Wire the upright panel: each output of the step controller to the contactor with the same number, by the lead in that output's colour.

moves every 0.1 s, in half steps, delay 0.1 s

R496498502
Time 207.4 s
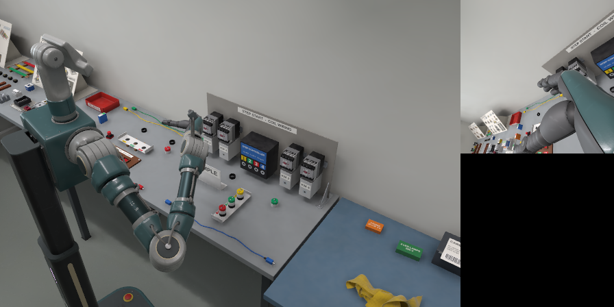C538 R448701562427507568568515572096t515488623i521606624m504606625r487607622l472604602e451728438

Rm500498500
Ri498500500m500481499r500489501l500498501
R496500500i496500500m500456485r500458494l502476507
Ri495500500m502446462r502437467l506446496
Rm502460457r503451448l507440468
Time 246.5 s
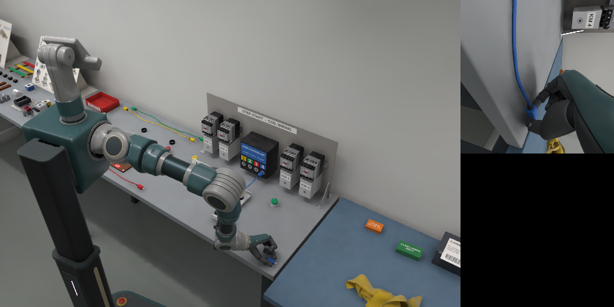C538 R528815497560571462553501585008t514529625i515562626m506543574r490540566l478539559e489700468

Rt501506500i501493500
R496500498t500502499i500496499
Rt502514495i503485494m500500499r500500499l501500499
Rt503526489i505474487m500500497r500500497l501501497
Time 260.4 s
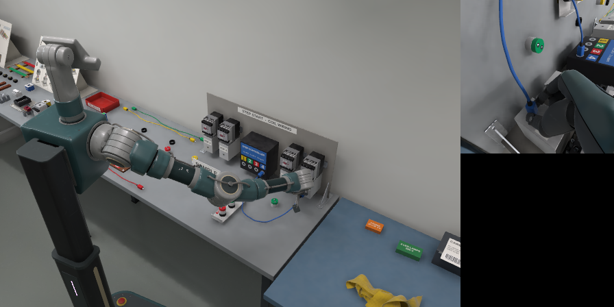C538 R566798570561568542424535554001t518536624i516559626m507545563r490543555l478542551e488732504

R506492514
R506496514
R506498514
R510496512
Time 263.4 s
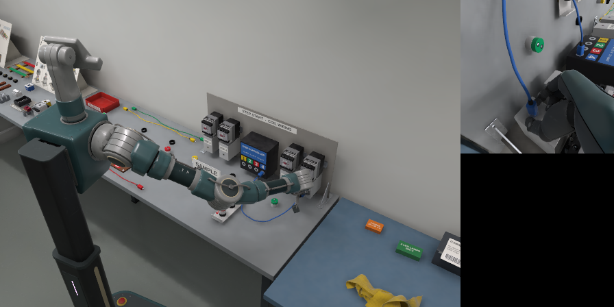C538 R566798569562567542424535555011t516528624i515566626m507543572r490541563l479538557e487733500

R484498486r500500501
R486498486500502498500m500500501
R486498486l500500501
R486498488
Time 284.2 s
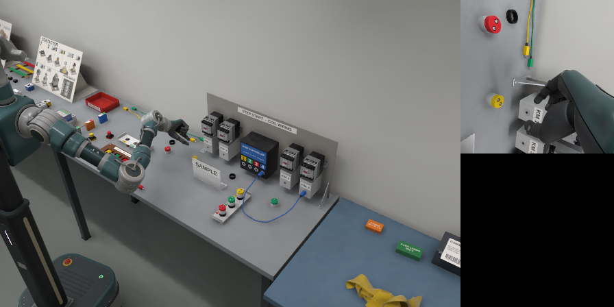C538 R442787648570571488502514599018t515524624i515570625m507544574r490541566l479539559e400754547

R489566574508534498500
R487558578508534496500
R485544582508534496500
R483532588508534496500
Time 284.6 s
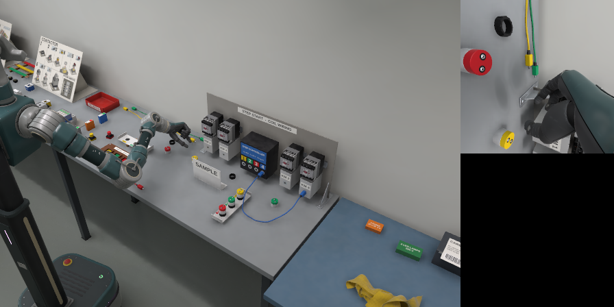C538 R440800664566571474528509596018t515524624i515570625m507544574r490541566l479539559e390770570

R482522592508534496500
R482514590506532496500
R485510578506528496500
R491512558506524496500
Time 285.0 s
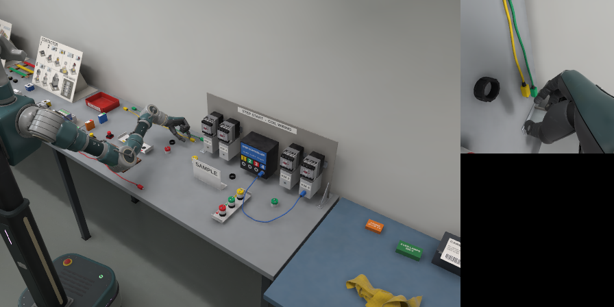C538 R436805684560571462551503586018t515524624i515570625m507544574r490541566l479539559e379773597

R499516536504518496500
R502518518502512496500
hold
R498502500
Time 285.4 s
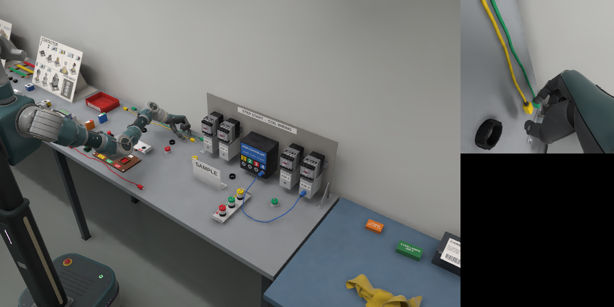C538 R436808691556570457561500579018t515524624i515570625m507544574r490541566l479539559e374768612

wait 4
R498498498
hold
hold
hold
R502500500
R506500500
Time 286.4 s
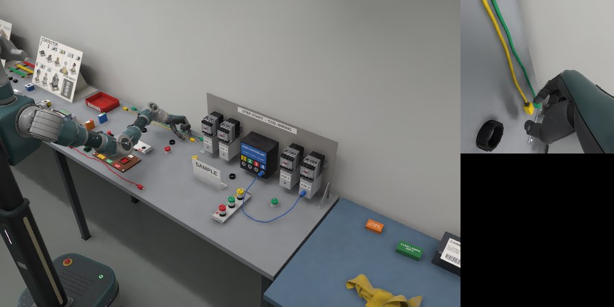C538 R436808691556570457561500579018t515524624i515570625m507544574r490541566l479539559e374768612

R508500500
R508500498
R508500498
R508500498
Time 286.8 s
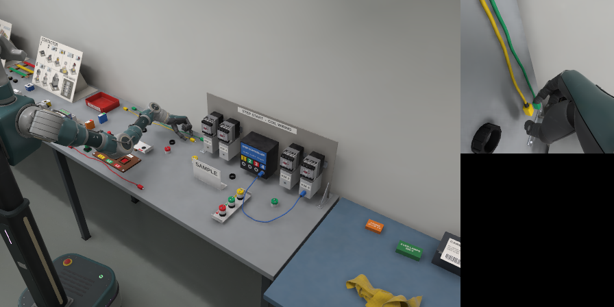C538 R439809691556570457561500579018t515524624i515570625m507544574r490541566l479539559e374767613

R508502500
R508502500500500502500
R506502500
R504504498
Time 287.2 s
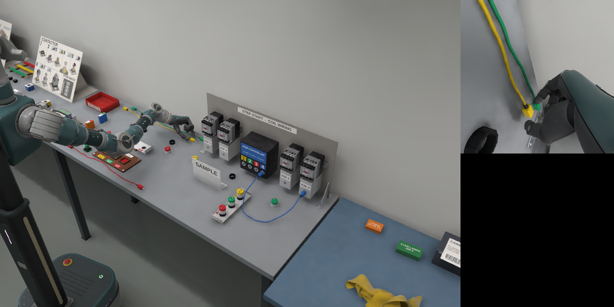C538 R441810692556571457561500579018t515524624i515570625m507544574r490541566l479539559e375766614

R502506498
R500508498
R498510498
R496508500
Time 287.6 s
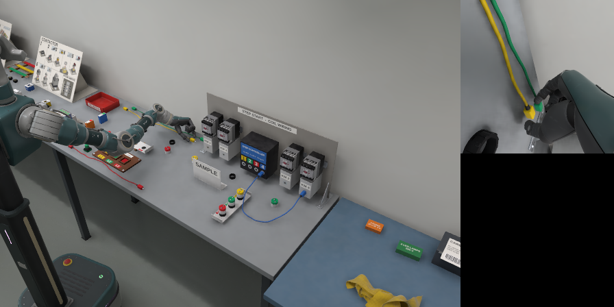C538 R442811691556571457561501579018t515524624i515570625m507544574r490541566l479539559e375765614

R496508500
R498508498
R498498498
hold
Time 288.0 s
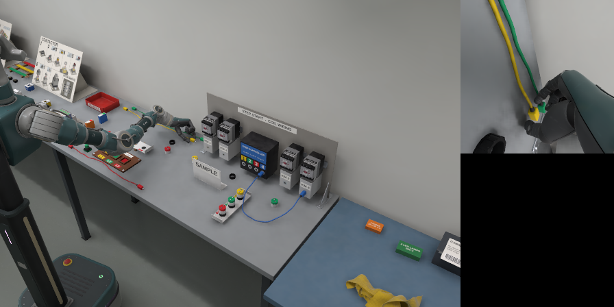C538 R442813692556571457561500580018t515524624i515570625m507544574r490541566l479539559e374765615

hold
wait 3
Rt500502500i500499500
R498498496t500506500i500495500
hold
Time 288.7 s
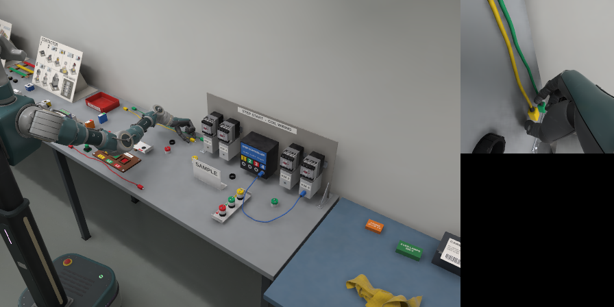C538 R442813692556571457561500579017t515525624i515570625m507544574r490541566l479539559e374765615

Rt500505500i500495500
Rt500504500i500495500
Rt500504500i500494500
Rt500504500i501494500
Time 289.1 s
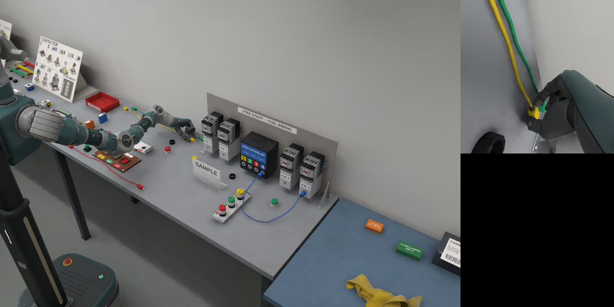C538 R442813692556571457561500579007t515531624i515564626m507544574r490541566l479539559e374765614

Rt500504500i501494500
Rt500502500
Rt501508497i502489496m500500499r500500499
Rt502520492i504478491m500500497r500500497l501501498
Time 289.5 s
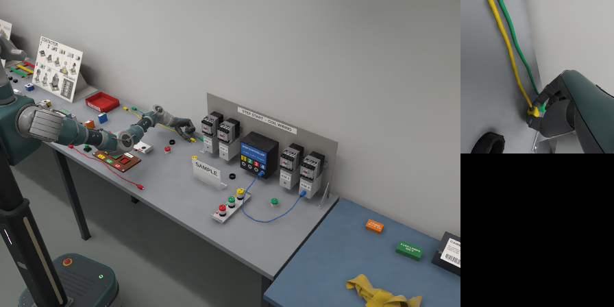C538 R442813692556571457561500579004t515533625i515560626m507544574r490541566l479539559e374765615

Rt503527488i505474487
Rt503525490i504476489m500500497r500500497l501500497
Rt503525490i504475488m500500497r500500497l500500498
Rt502518494i503482493m500500497r500500497l500500498
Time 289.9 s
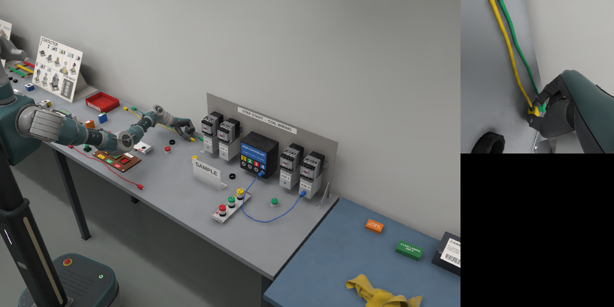C538 R442813692556571457561500579001t515535624i516558625m507544570r490541563l479539557e374765615

Rt503520492i503479491m500500497r500500497l500500498
Rt503524490i503476489m500500497r500500497l500501498
Ri504476489m500500497l500501498
Rm500500497r500501497l500501498
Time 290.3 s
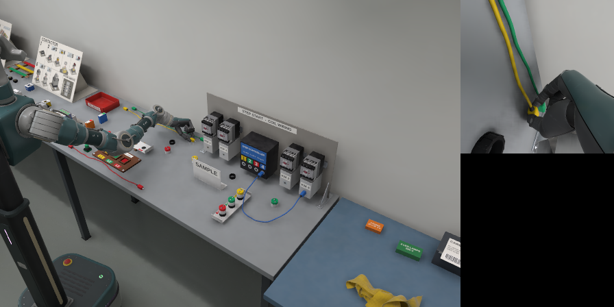C538 R442813692556571457561500579001t515535624i518558626m507544567r490540559l479540554e374765615

Rt505527488i503473486m500500497l500501498
Rt506529486i504470484m500501498l500501498
R494486498r499501499
R490464498i506471485m500501499
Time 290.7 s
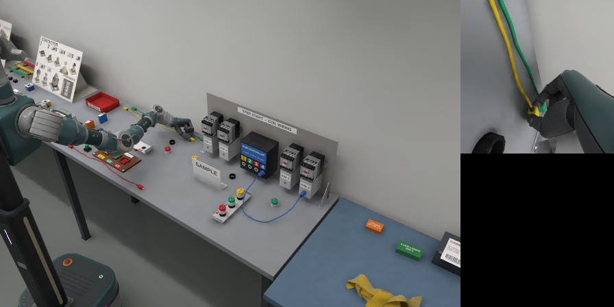C538 R442813692556571457561501579001t515535624i516558625m507545563r490541557l478541551e374765615

R486438502502498500500t505525489i505475488r500501499
R482420504t504517494i503483493m500500499r500501499l500501499
R482404504500496500500t503513496i502487495
R484394506
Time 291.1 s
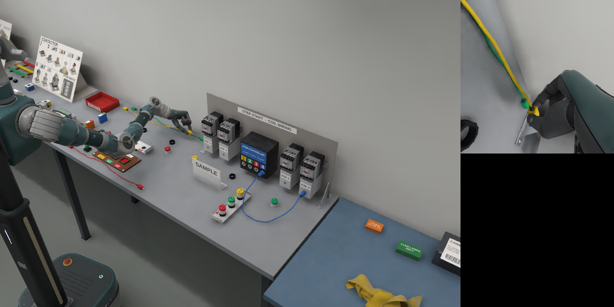C538 R439799692556571458560500580002t516535624i516559625m507545562r490542556l478542551e376766612

R486390506498494500500t502516495i503484494r500501500
R490390506498490500500t501514495i502487495
R494388504500490500500
R498388504500488500500t502514496i502486495
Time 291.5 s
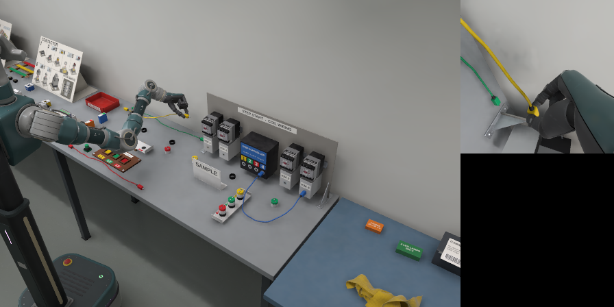C538 R437775694559571461555501584003t516534624i516559625m507545562r490543556l478543550e379762614

R502388506500486500500t502513496l500499500
R504390506500484500500
R508390504498482502500
R514390500498480502500e530442511
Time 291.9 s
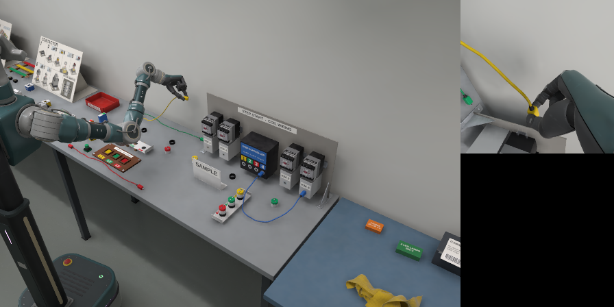C538 R438751695563571468545501589003t516534624i516559625m507545562r490543556l478542550e383754617

R520392496500478500500
R524394494500474500500
R530398487500470500500t501514495
R536402479500466500500t501516495i503484494m500500501
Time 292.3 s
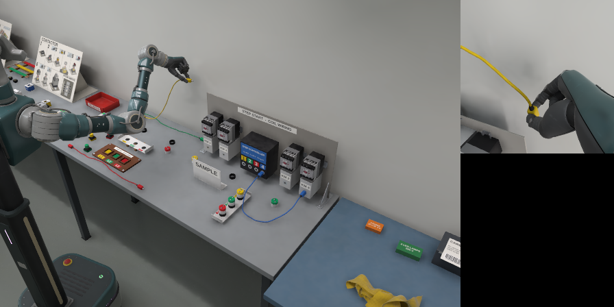C538 R444728695567571479528502596003t516534624i516559625m507545562r490543556l478542550e390742618

R535422469498466500500t502519493i504481492
R531446465500470500500t502522491i504477490
R525470468500476500500t502523490i503476489
R518484474500484500500t502515495i500484494m500500499
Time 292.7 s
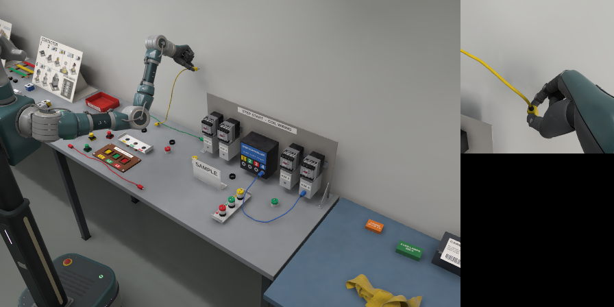C538 R452714689571571494505503600002t515535624i518559625m507545563r490543556l478542550e396733615

R508492484500490500500t503512496i501486495
R500496492i501486495
hold
hold
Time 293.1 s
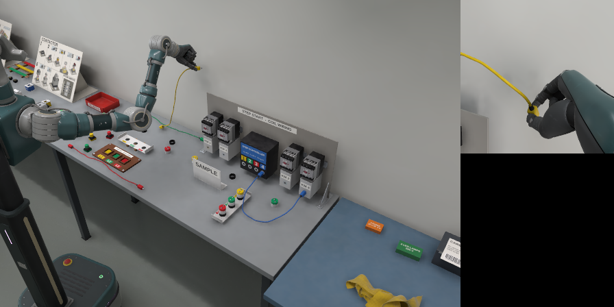C538 R454712687571571499499503600002t516535624i516559625m507545562r490543556l478542550e399732611

hold
hold
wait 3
B500499500
B499492500
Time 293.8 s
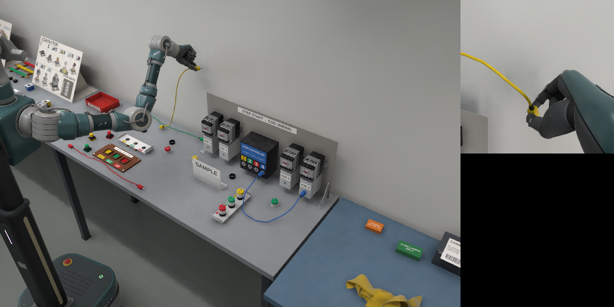C538 R454712687571571498499503600002t516535624i516559625m507545562r490543556l478542550e399732611

B498481500
B497470500
B497463500
B497459500
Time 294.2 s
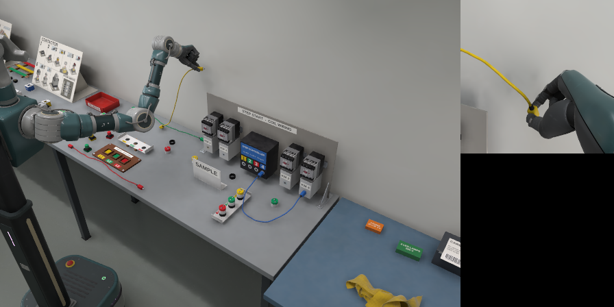C538 R460712684571570498499503600002t516535624i516559625m507545562r490543556l478542550e405732608

Rt500513496m500500501 B497458500
B496462500
B497470501
B498480501
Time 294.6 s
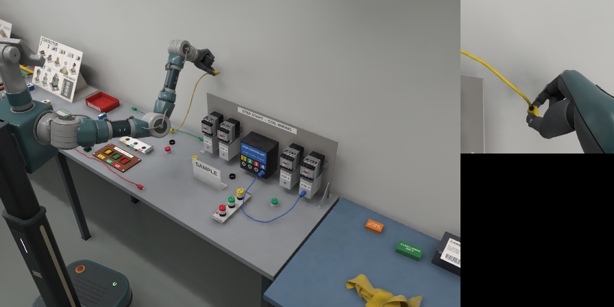C538 R477713674571571498499503600003t516534624i516559625m507545563r490543556l478542550e420732599

B499491500
hold
hold
hold
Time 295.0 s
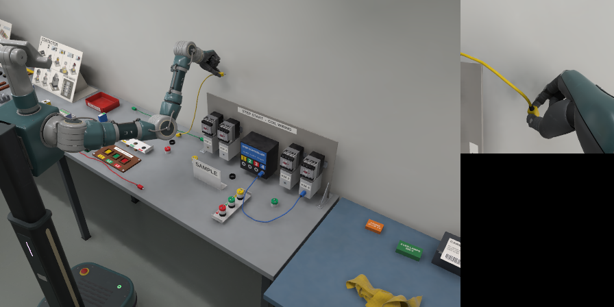C538 R481712672571571498499503600003t516534624i516559625m507545563r490543556l478542550e425732596

hold
hold
hold
hold
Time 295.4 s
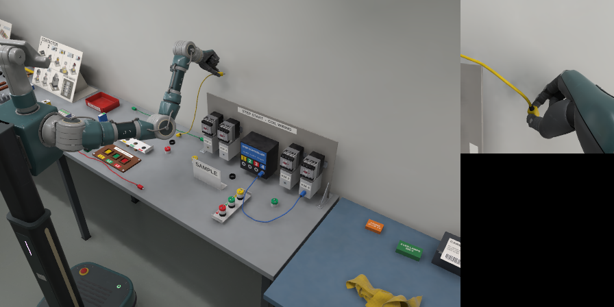C538 R480712672571571498499503600003t516534624i516559625m507545563r490543556l478542550e425732596

hold
R496498498
hold
R500500492500498500500
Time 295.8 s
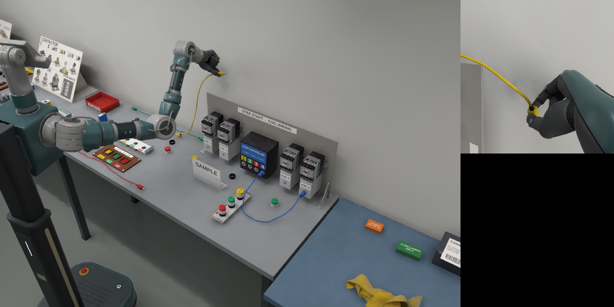C538 R480712672571571498499503600003t516534624i516559625m507545563r490543556l478542550e425732596

R508502476500492500500
R513508456500484500500
R517522436500480500500
R519538426498480498500
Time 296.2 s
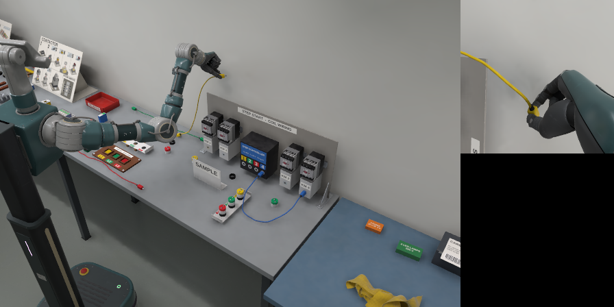C538 R482714667571571503493504600003t516534624i516559625m507545563r490543556l478542550e427734592

R517554420498480498500
R513564418500482498500
R509570420500484500500t501514495i503485494
R507572422498484500500t501513496i503486495
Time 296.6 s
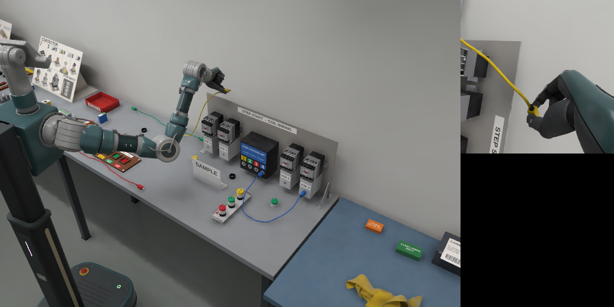C538 R487725650571570513478505597003t516534624i516559625m507545563r490543556l478542550e430746574

R507576426498484498500
R507580428498484498500e475552428
R507584430498484498500i501486495
R507586434500482500500
